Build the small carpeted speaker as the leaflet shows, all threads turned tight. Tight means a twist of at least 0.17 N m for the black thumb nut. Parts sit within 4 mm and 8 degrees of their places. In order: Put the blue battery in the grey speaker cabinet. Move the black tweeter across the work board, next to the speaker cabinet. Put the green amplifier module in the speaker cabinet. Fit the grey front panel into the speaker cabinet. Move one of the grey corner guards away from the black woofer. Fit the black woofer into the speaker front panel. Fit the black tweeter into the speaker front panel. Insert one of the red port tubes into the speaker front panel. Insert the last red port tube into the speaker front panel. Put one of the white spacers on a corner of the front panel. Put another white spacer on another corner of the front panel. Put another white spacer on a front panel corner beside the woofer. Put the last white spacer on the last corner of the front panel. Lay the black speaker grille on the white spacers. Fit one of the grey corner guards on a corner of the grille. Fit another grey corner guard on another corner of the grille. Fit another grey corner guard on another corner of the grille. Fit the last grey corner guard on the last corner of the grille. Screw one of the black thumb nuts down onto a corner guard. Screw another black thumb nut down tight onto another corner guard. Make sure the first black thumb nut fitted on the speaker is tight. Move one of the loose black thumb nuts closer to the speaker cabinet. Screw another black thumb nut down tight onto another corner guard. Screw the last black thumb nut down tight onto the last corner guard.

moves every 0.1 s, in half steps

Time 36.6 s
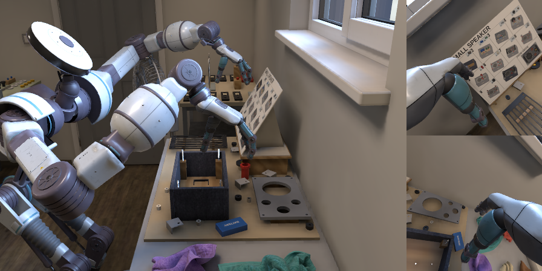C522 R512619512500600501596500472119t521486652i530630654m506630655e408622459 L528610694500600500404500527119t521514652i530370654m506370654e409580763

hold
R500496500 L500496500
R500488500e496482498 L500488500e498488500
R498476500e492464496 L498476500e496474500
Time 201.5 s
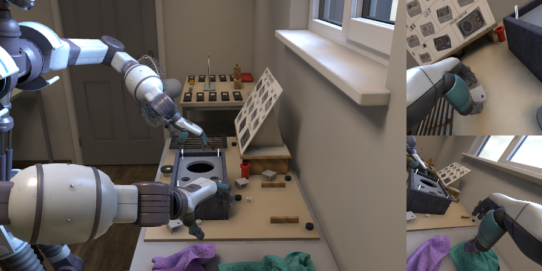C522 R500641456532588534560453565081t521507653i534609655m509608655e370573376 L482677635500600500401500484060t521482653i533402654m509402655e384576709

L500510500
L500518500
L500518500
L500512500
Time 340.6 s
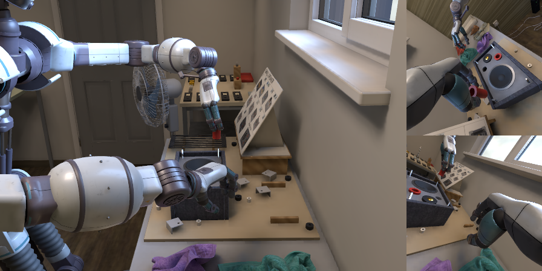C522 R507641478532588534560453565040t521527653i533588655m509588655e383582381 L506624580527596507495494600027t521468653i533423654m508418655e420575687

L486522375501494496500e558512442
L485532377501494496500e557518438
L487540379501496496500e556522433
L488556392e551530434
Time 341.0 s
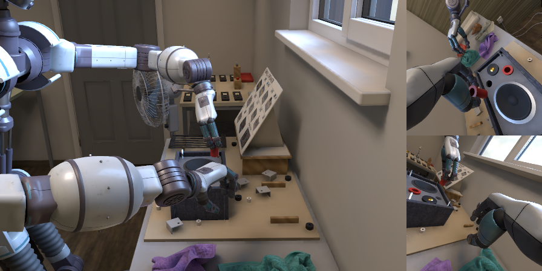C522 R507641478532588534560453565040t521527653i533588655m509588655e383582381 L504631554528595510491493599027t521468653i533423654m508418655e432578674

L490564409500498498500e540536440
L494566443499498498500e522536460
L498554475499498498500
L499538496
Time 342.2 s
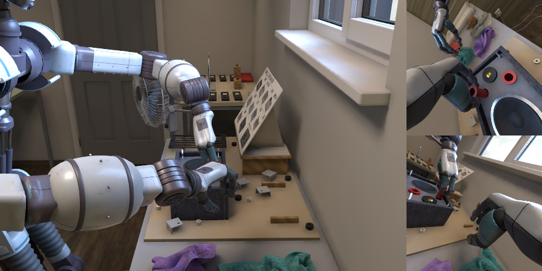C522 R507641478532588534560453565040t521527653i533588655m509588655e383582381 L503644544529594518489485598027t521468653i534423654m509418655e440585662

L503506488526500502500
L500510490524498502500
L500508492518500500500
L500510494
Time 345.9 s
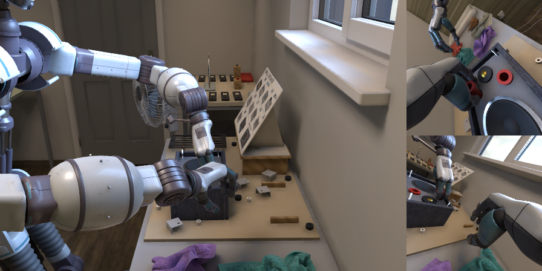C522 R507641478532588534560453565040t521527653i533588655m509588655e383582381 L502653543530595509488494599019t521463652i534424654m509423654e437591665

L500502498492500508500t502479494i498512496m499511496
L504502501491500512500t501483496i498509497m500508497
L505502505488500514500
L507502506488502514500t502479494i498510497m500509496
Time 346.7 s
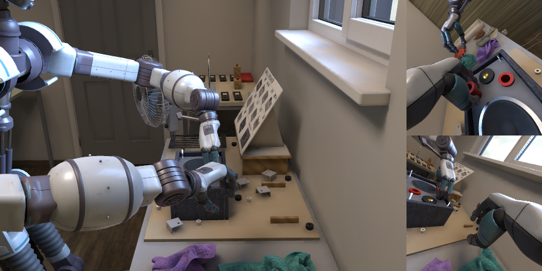C522 R507641478532588534560453565040t521527653i533588655m509588655e383582381 L503653544513599494489508599019t520464653i534425654m508424653e434594666

L509506504491500510500t503473491i498513495m500512495e498506500
L507508504494500507500
L507508504497500503500t502474491
L505508503498500501500
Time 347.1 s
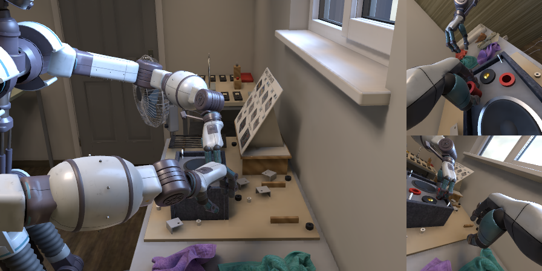C522 R507641478532588534560453565040t521527653i533588655m509588655e383582381 L503653545508599489488512599019t521463652i535425654m509424653e434595666

hold
hold
L504512501
L504516501
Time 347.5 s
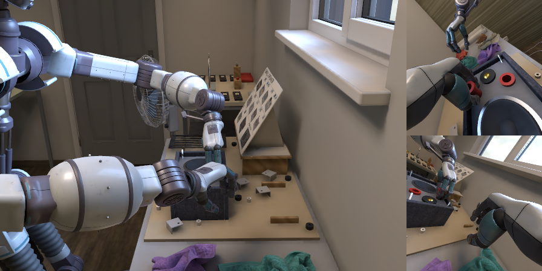C522 R507641478532588534560453565040t521527653i533588655m509588655e383582381 L504653545507599488488513598018t521463652i535425654m509424653e433596667

L502518500
L502520500
L504520501
L504522501
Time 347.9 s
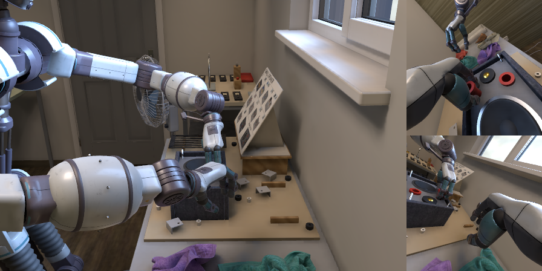C522 R506641478532588534560453565040t521527653i533588655m509588655e383582381 L503654545508599488488513598018t521463652i535424654m509424653e433596666

Lt504474491m499512495
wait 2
L502522500
L502520500t503481494i497510497m500509496
L502510500t501493499i499503499m500503499
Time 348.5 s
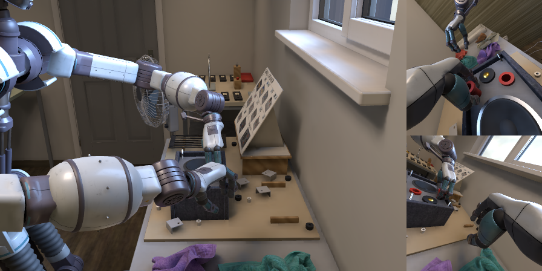C522 R506641478532588534560453565040t521527653i533588655m509588655e383582381 L503654545507599489488512599019t520463652i534424654m508423653e433596666

L502500500t500501500i501500500m500501500
L502498500500500500500i501500500m499500500
L502498500t500501500i500499500m500499500
L500496502500500500500
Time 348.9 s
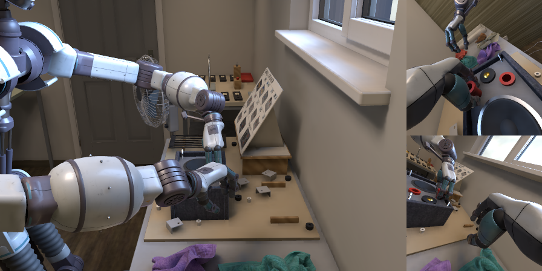C522 R507641478532588534560453565040t521527653i533588655m509588655e383582381 L504654545507599489488512599023t521465652i535422654m508422654e433596666

L500494500501500502500t500502500i499497500m500497500
L500494500t500506500i499492500m500492500
L500492498503500505500t500510501i499487500m501488500
L498488500503500505500
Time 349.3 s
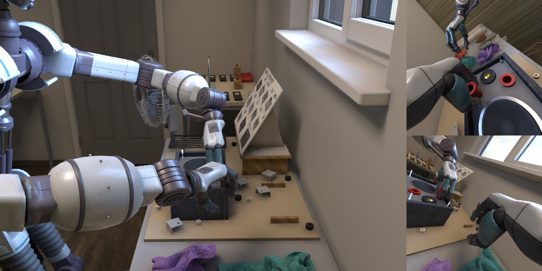C522 R507641478532588534560453565040t521527653i533588655m509588655e383582381 L504652545505599490488510599040t521472653i534411655m509412654e434595666

L499478498503500505500i499495500
L498464500503500505500t501502500
L498452500503500505500e513468497
L500458500503500503500
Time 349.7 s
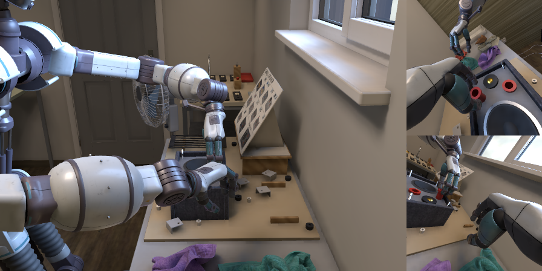C522 R507641478532588534560453565040t521527653i533588655m509588655e383582381 L503643545502600492488508599046t521475653i533409655m509409654e436591665

L500474500
hold
hold
hold
L500500500
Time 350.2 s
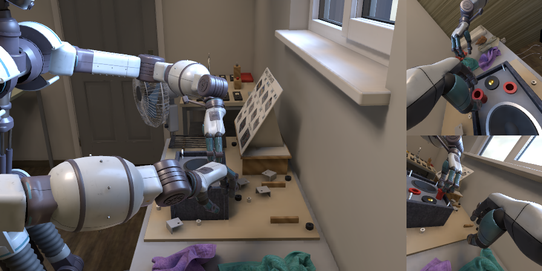C522 R507641478532588534560453565040t521527653i533588655m509588655e383582381 L503641545501600493488507599046t521475653i533409655m509409654e437589665

Lt500498500i500502500m500501500
L500498500t500495500i500505500m500504500
L500496502
Lt500496500i500505500m500504500
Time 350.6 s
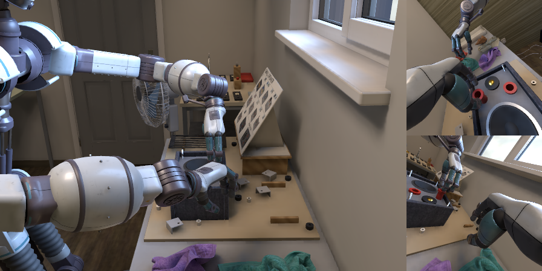C522 R507641478532588534560453565040t521527653i533588655m509588655e383582381 L503640545502600493488507599038t522471653i533413655m509412654e437588665

L500502502t500497500i500505500m500504500
L500504500t500497500i500505500m500504500
L500504500t500497500i500505500m500504500
L500504500t500497500i500505500m500504500
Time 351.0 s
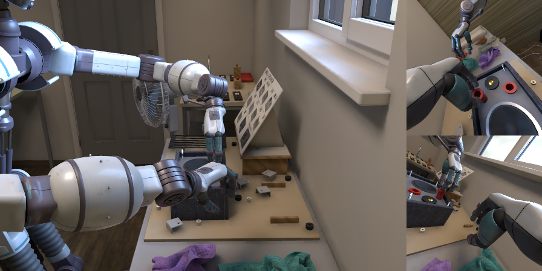C522 R507641478532588534560453565040t521527653i533588655m509588655e383582381 L503641545501600493488507599029t522468653i533419655m509417654e437588665

L500506500t500497500i500505500m500504500
Lt500496500i500505500m500504500
L500504500i500505500m500504500
L500506500t499496500i500505500m500504500
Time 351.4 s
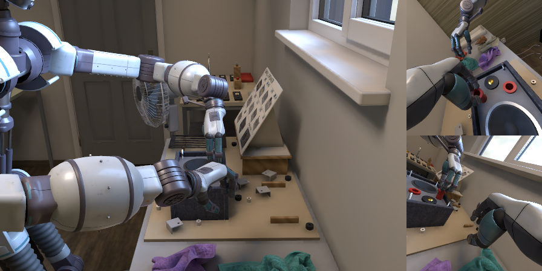C522 R507641478532588534560453565040t521527653i533588655m509588655e383582381 L503642545501600493488507599020t522464653i533426655m509422654e437589665

L500510500t499496500i500505500m500504500
L500512500t500496500i500505500m500504500
L502514500t500496500i500506500m500504500
L501520502t500496500i500507499m500504500
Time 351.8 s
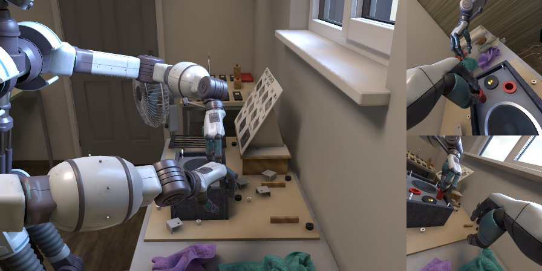C522 R507641478532588534560453565040t521527653i533588655m509588655e383582381 L503643545502600492488508599009t522459653i534431655m509427654e437590665

L501522502t500496500m500504500
Lt500496500m500504500
Lt500495500m500504501
Lt501500500i500499501m500499501
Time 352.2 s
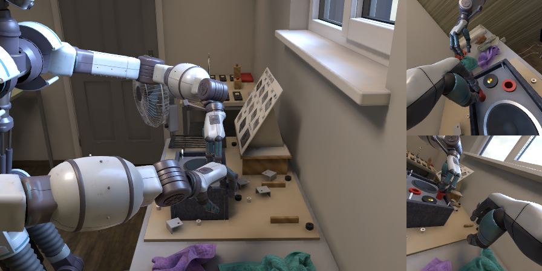C522 R507641478532588534560453565040t521527653i533588655m509588655e383582381 L503645545502600493488508599003t521457654i534436654m509431654e436591665

Lt501492497i499502499m500502498
L500510500t502483494i498506497m499506496
L500516500t503477491i498510495m499509495
L500520498t503481493i498507497
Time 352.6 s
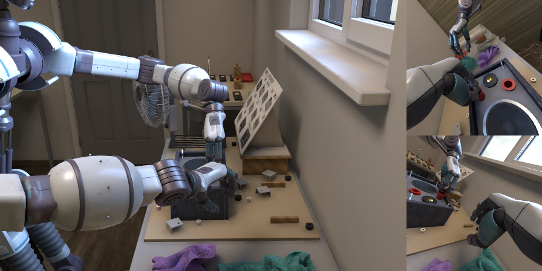C522 R507641478532588534560453565040t521527653i533588655m509588655e383582381 L503646545502600493488507599000t521449651i533438653m508437651e436591665

L500526498
L500530498m500503499
L500534498
L501532496
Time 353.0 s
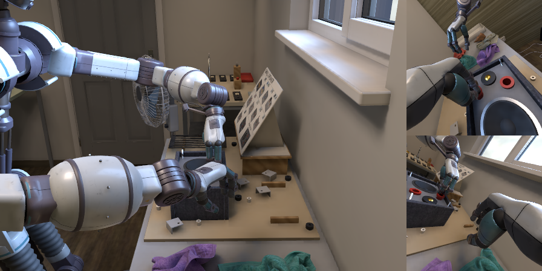C522 R507641478532588534560453565040t521527653i533588655m509588655e383582381 L503649546502600493488507599000t520449651i532439653m509437651e436593665

L501532494
L501530494
L500530494
L500526494
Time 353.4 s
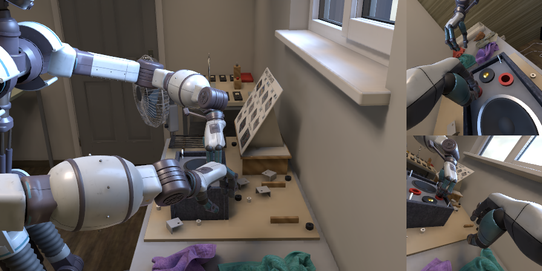C522 R507641478532588534560453565040t521527653i533588655m509588655e383582381 L503653546501600493487507599000t520450651i532440652m508438651e435595664

L500520494
hold
hold
hold
L500496494m500501499e502492500
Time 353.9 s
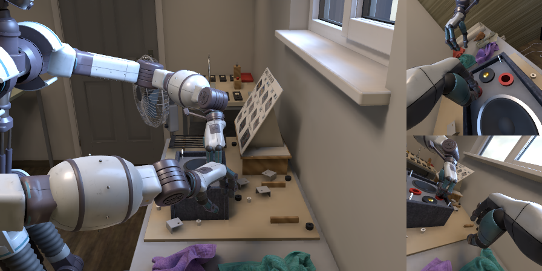C522 R507641478532588534560453565040t521527653i533588655m509588655e383582381 L503653546501600493487507599000t520450651i532440652m508438651e435595664

L500474494t503492497i501497501m500495501e505480503
L500450494t502509501i502483502m500483503e505474503
L499442496t501522503i502478502m500482503e503474503
L498460501t500524503i501480501m500480502e501482502
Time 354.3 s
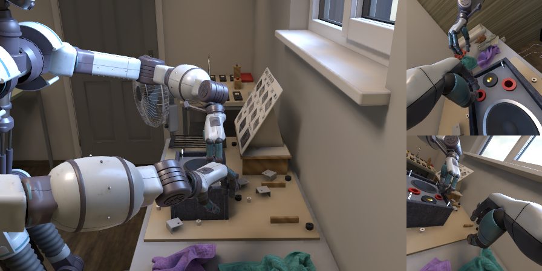C522 R507641478532588534560453565040t521527653i533588655m509588655e383582381 L503645545502600493488507599012t522457652i534425654m509423653e437590665

L498486501i500487500e502494500
Lt500506500e502500500
hold
L502500500
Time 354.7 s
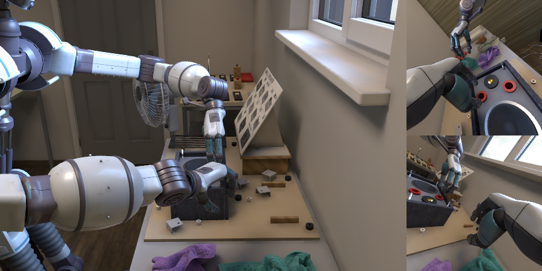C522 R507641478532588534560453565040t521527653i533588655m509588655e383582381 L503643545501600493488507599040t521472653i534412654m509411654e437589665

hold
hold
hold
hold
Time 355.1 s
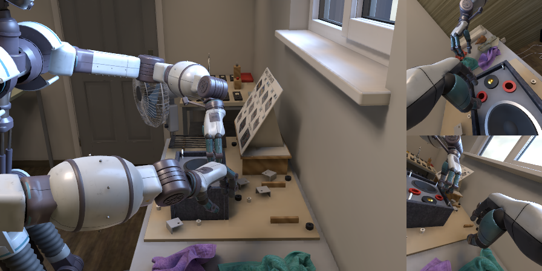C522 R507641478532588534560453565040t521527653i533588655m509588655e383582381 L503642545502600493488507599040t521472653i534412654m509411654e437589665

L500504500
hold
hold
hold
L499512496t500496500i500502500m500503500
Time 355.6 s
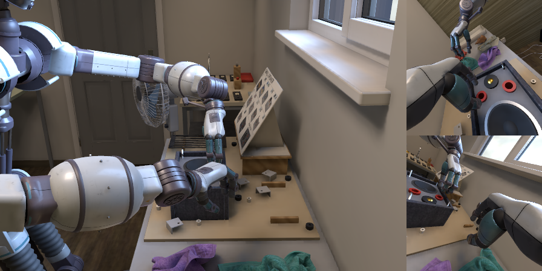C522 R507641478532588534560453565040t521527653i533588655m509588655e383582381 L503643545501600493488507599040t521472653i534412654m509411654e437589665

L500522494498502501500t500494500i500504500m500504500
L501528496m500504500
L502524500t500495500i500504500m500504500
L500522500t500496500i500504500m500504500
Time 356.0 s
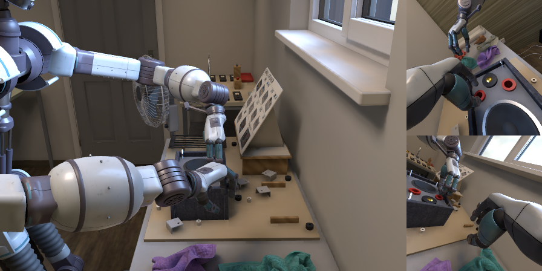C522 R507641478532588534560453565040t521527653i533588655m509588655e383582381 L503648544501600492489508599030t522466653i534416654m509416654e436592664

L498518500t500496500i500504500m500504500
L498514500t500496500i500504500m500504500
L500512500t500496500i500504500m500504500
L500510500t500496500i500504500m500504500
